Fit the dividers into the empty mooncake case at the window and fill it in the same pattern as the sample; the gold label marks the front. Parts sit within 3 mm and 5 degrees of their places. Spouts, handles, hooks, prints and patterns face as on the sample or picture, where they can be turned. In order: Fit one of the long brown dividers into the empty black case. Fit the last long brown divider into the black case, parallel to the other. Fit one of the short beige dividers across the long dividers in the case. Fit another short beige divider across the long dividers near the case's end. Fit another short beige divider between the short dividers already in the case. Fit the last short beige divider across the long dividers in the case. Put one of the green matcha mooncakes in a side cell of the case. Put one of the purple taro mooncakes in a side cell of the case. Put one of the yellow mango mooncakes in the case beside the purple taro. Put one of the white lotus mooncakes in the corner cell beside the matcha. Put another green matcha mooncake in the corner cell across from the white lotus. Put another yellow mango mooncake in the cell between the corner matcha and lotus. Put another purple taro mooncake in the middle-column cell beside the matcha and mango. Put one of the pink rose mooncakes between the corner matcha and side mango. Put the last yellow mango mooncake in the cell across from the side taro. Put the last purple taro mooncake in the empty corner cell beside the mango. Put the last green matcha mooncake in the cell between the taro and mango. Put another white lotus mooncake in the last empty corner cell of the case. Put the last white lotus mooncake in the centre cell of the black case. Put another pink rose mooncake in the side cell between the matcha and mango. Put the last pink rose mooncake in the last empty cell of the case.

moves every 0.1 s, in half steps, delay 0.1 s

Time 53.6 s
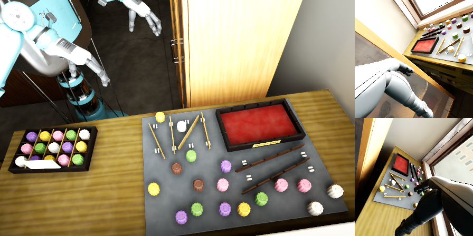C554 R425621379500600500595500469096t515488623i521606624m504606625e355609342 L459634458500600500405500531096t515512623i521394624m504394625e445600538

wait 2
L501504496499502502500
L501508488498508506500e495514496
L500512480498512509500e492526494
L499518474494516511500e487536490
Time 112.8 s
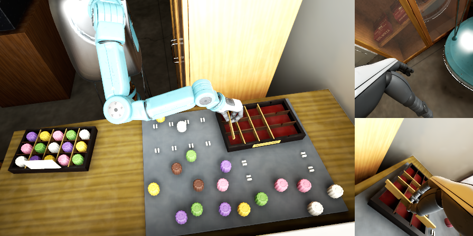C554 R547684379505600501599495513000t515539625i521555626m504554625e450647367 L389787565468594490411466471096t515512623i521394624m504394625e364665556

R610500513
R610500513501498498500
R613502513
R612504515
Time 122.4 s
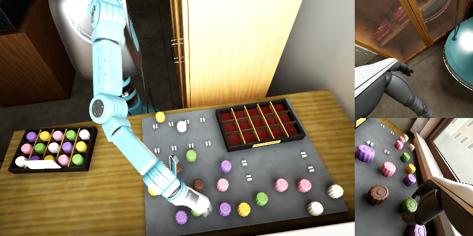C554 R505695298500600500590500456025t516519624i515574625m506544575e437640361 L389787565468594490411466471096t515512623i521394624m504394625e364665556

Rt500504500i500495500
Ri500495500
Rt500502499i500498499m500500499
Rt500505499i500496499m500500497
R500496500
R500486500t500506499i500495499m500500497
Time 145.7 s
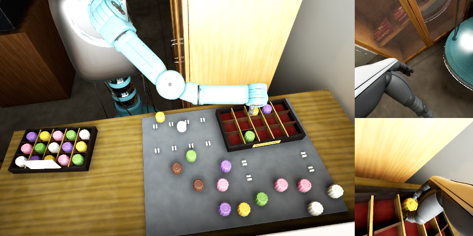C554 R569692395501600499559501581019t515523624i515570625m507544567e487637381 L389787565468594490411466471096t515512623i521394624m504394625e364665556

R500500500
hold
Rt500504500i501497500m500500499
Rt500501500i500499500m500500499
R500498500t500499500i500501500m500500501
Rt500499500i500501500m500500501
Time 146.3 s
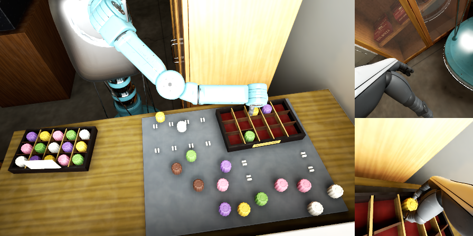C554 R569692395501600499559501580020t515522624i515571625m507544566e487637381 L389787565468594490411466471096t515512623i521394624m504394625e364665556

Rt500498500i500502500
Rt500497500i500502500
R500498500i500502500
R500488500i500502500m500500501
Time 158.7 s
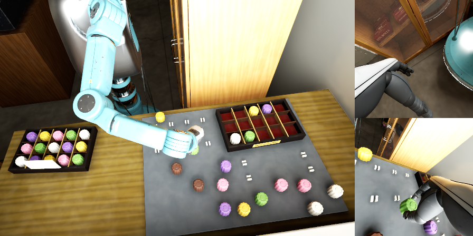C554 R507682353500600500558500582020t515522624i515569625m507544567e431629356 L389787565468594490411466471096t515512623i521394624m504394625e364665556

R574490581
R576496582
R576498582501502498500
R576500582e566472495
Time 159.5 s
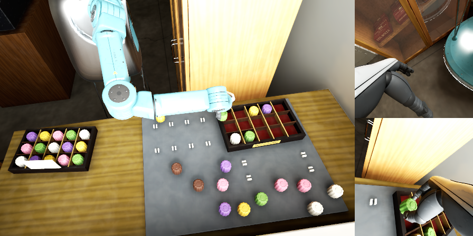C554 R537681386500600500559500581020t515522624i515569625m507544567e458619355 L389787565467594490411466471096t515512623i521394624m504394625e364665556

R521514521e532476504
R510506507e516488502
Re500498500
hold
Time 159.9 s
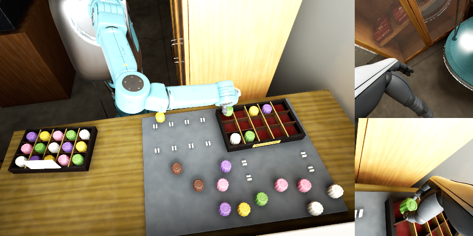C554 R541683390500600500559500581020t515522624i515569625m507544567e462616355 L389787565467594490411466471096t515512623i521394624m504394625e364665556

hold
R500510500497500500500
R500526500494500501500
R500534500
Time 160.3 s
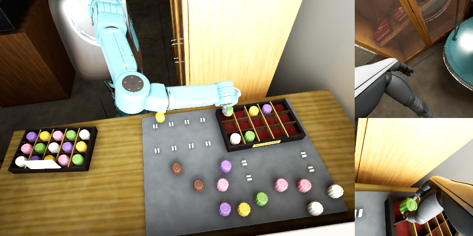C554 R541684390500600499559501581020t515522624i515569625m507544567e463616356 L389787565468594490411466471096t515512623i521394624m504394625e364665556

R500536500
R500530500
R499522502
R500512500
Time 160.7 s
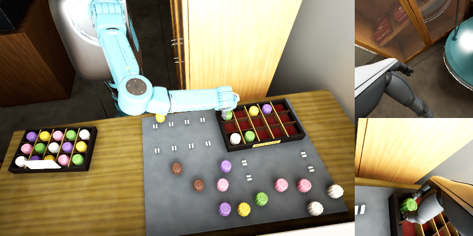C554 R541691390500600498559502581020t515522624i515569625m507544567e463621357 L389787565468594490411466471096t515512623i521394624m504394625e364665556

hold
R500500500
hold
Rt500505499
Rt500502500i501497500
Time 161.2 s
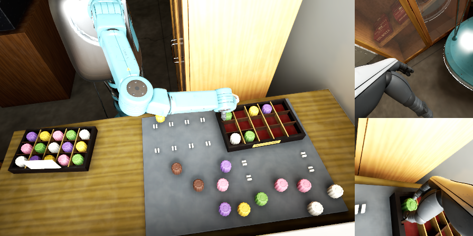C554 R541692390500600498559502581020t515522624i515569625m507544567e463622357 L389787565468594490411466471096t515512623i521394624m504394625e364665556

R500498500t500499500i500501500
hold
Rt500499500i500502500
Rt500498500i500502500
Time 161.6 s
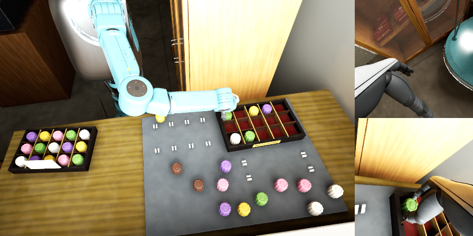C554 R541692390500600498559502581022t515520625i515571626m507544567e463622357 L389787565468594490411466471096t515512623i521394624m504394625e364665556

Rt500497500i500503500
R500492500t500496500i500504500m500499503
R500480500m500499505
R493470500500498500500t501498500m499500505
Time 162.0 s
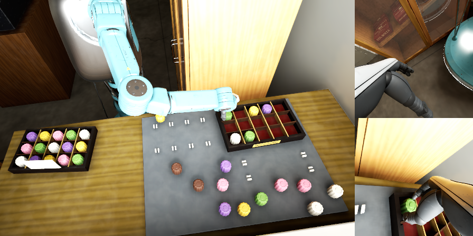C554 R541690390500600498559502581027t514517625i515575626m507544570e463620357 L389787565468594490411466471096t515512623i521394624m504394625e364665556

R484468501t501501500m499500504
R464476505502494501500e467492487
R440486507502488501500t500501500m500500502e439536491
R422494504500486500500e419550494
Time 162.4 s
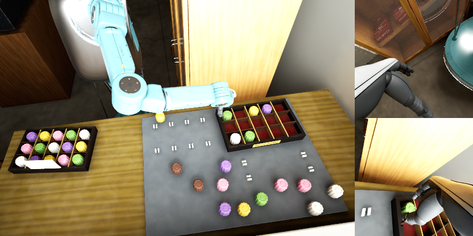C554 R534685391500600499555501584027t515518625i515576626m506543573e456619354 L389787565468594490411466471096t515512623i521394624m504394625e364665556

R408496503500486500500e411544498
R399498504500484500500e406534502
R395500506500482500500e405528506
R394500505502482501500e405526513
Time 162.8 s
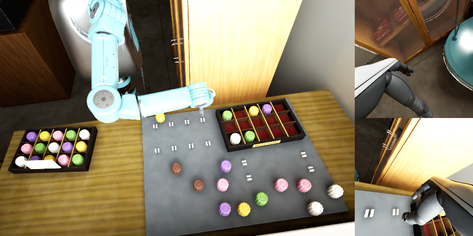C554 R513685392501600498545501589027t515518625i515576626m506544574e436627355 L389787565468594490411466471096t515512623i521394624m504394625e364665556

R394500505502482501500e403534525
R394500507502482501500e405542539
R396502509502482501500e407540547
R397504510502482501500e412536554
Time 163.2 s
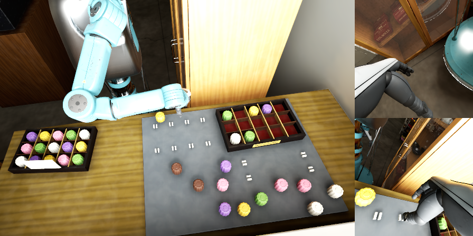C554 R490685393501600499533501594027t515518625i515576626m506544574e414635362 L389787565468594490411466471096t515512623i521394624m504394625e364665556

R404510508502484501500e420534560
R417516507502486501500e433524555
R440522507502488501500e456516542
R465524503500490503500e478518529
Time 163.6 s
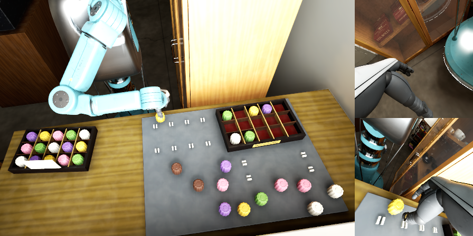C554 R472687395501600500523500597027t515518625i515576626m506544574e399640374 L389787565468594490411466471096t515512623i521394624m504394625e364665556

R486516502
R496506502
hold
hold
R500514500t500499500i500501500
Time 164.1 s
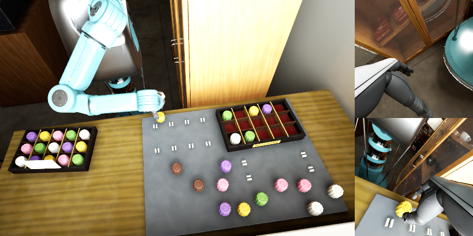C554 R470690395500600500521500598027t515518625i515576626m506544574e398642376 L389787565468594490411466471096t515512623i521394624m504394625e364665556

R500528500
R500526500i500501500
R500518500t500499500
hold
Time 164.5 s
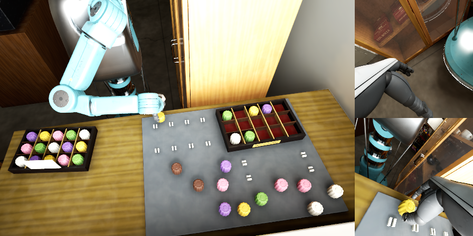C554 R470694395500600500521500598028t515517625i515577626m506544574e399643377 L389787565468594490411466471096t515512623i521394624m504394625e364665556

hold
R500500500
hold
Rt500503500i500496500
R500502500t500506500i500494500
Ri500494500
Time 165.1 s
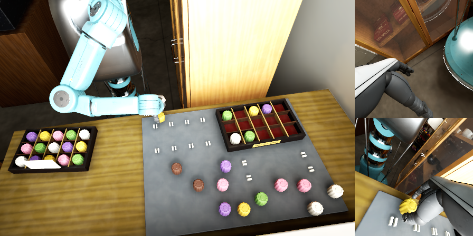C554 R470695395500600500521500598027t515518625i515575626m506544574e399643377 L389787565468594490411466471096t515512623i521394624m504394625e364665556

Rt500505500i500494500
Rt500505500i500494500
Rt500502499i500496499
Rt500505499i500494499m500500497
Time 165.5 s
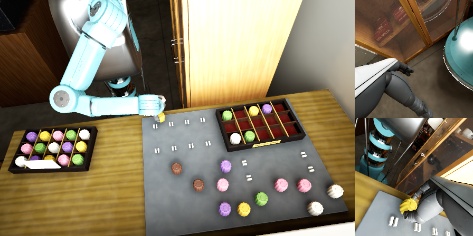C554 R470695395500600500521500598020t515522625i515570626m506544574e399643377 L389787565468594490411466471096t515512623i521394624m504394625e364665556

hold
Rt501507499i501494499m500500497
R500496500m500500497
R500486500
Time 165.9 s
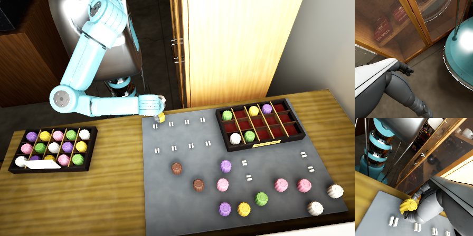C554 R470695395500600500521500598019t515522624i515569626m506544570e399643377 L389787565468594490411466471096t515512623i521394624m504394625e364665556

R500468500t500506499m500500497
R506452499500502500500
R528442493500506500500
R556444485500512500500
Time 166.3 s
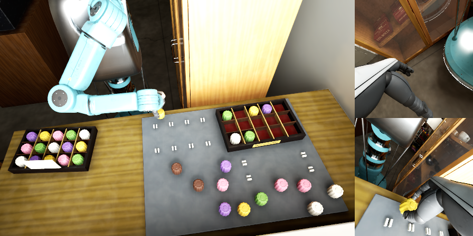C554 R472686394500600500523500597019t515522624i515569626m506544568e400641374 L389787565468594490411466471096t515512623i521394624m504394625e364665556

R581460479502514501500
R595478477502516501500
R599492475500516500500
R599498475500516497500
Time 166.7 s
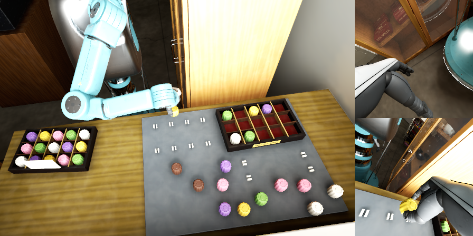C554 R489680390499600500532500595019t515522624i515569626m506544567e413642367 L389787565467594490411466471096t515512623i521394624m504394625e364665556

R601500476500516497500
R601500476498516499500
R599500475498516499500
R599500475500516500500
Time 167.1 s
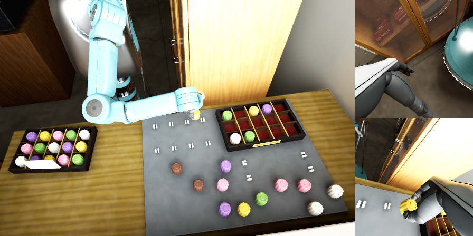C554 R513680384499600500545500590019t515522624i515569626m506544567e435640361 L389787565467594490411466471096t515512623i521394624m504394625e364665556

R599500475501516498500
R601502476500516497500
R594506478498514499500
R583508480498514499500
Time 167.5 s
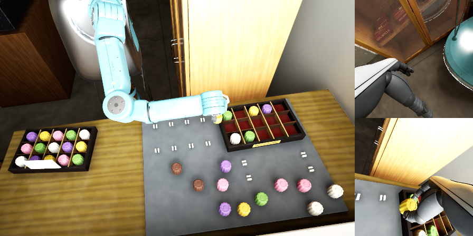C554 R532680379499600500553500585019t515522624i515569626m506544567e449637360 L389787565467594490411466471096t515512623i521394624m504394625e364665556

R562512484500512497500
R540514490500508497500
R521510496
hold
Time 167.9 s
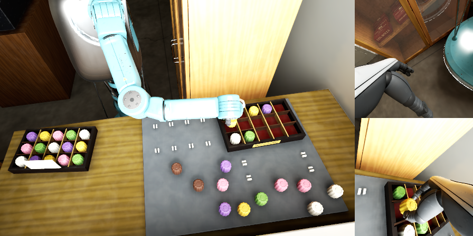C554 R544683376500600500560500580019t515522624i515569626m506544567e462634362 L389787565468594490411466471096t515512623i521394624m504394625e364665556

hold
hold
R497518500498500499500
R496532502497502498500
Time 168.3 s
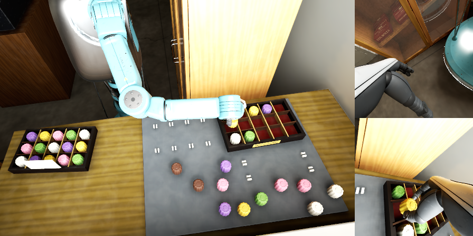C554 R544683376500600500560500580019t515522624i515569626m506544567e462634362 L389787565468594490411466471096t515512623i521394624m504394625e364665556

R496538502
R500534500
R500528500
R500518500
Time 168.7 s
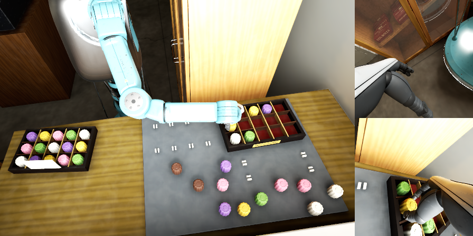C554 R543691376501600499560500580019t515522624i515569626m506544567e461638363 L389787565468594490411466471096t515512623i521394624m504394625e364665556

R500508500
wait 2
Rt500503499i500497499m500500499
R500498500t500501500i500500501m500501500
Rt500499500i500501500m500500501
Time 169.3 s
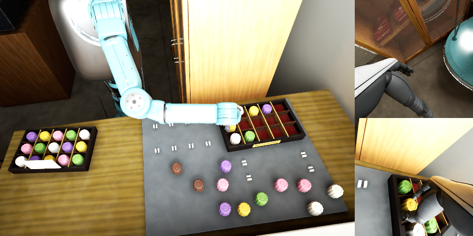C554 R543692376501600499560500580020t515522624i515569626m506544567e461638364 L389787565468594490411466471096t515512623i521394624m504394625e364665556

Rt500498500i500501500m500500501
Rt500497500i500502499
R500498500t500497500i500503500
R500488500t500494500i500505500m500500502
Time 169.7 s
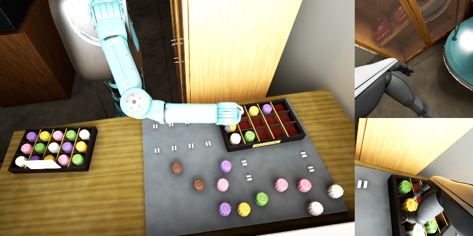C554 R543692376501600499560500580023t515520624i515572626m506544568e461638364 L389787565468594490411466471096t515512623i521394624m504394625e364665556

R500476497i500504500m500499504
R499468492500502500500t500498500m500500505
R496468482500506500500t500501500m500500504
R488478456500514500500t500502500
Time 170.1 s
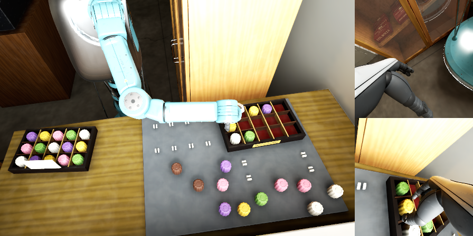C554 R543687375501600498561500579029t515516624i515576626m506543572e460635362 L389787565468594490411466471096t515512623i521394624m504394625e364665556

R482490428502522501500
R480498414502528501500i500499500
R479500409502530501500
R479502409500530500500e480490490
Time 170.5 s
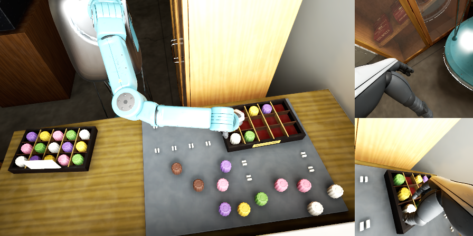C554 R540685362501600499572500570028t515517624i515576626m506544574e456634360 L389787565468594490411466471096t515512623i521394624m504394625e364665556

R479504409500528500500
R481508416499526502500
R483516427499524502500
R487520448500520500500
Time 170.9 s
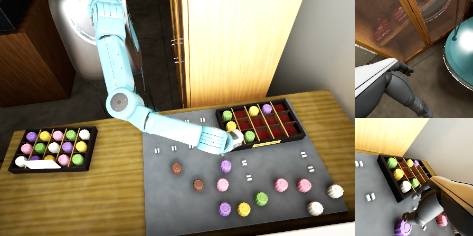C554 R535686343500600500585500553027t515517624i515576626m506544574e453633359 L389787565468594490411466471096t515512623i521394624m504394625e364665556

R493522467500514500500
R496514485
R498506496
hold
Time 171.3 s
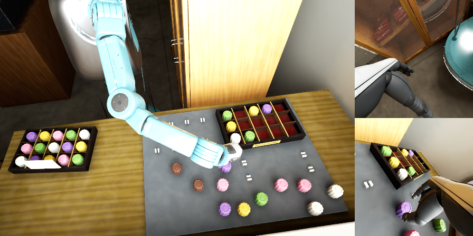C554 R533689335500600500590500544027t515517624i515576626m506544574e454633359 L389787565468594490411466471096t515512623i521394624m504394625e364665556

hold
R500514500t500499500i500502500
R500528500
R500528500
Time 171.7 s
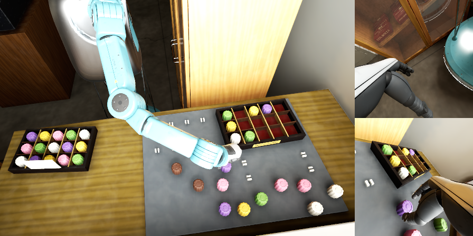C554 R533692335500600500590500544028t515517624i515576626m506544574e454634359 L389787565468594490411466471096t515512623i521394624m504394625e364665556

R500518500
R500508500
hold
hold
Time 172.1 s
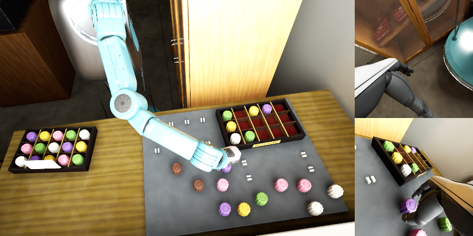C554 R533695335500600500590500544029t515517624i515577626m506544574e455635360 L389787565468594490411466471096t515512623i521394624m504394625e364665556

hold
R500502500t500505500i500494500
hold
R500502500t500505500i500494500
Rt500504500i500494500
Rt500504500i500494500
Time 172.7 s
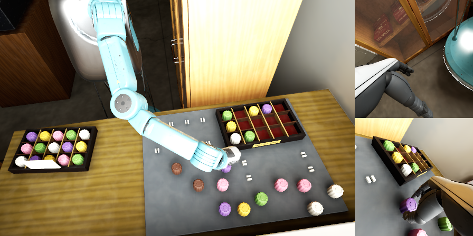C554 R533695335500600500590500544021t515521624i515572626m506544574e455636361 L389787565468594490411466471096t515512623i521394624m504394625e364665556

Rt500502500i500496499
Rt500505499i500495498m500500498
R500500500m500500497
R500496500t501507499i501493499m500500497
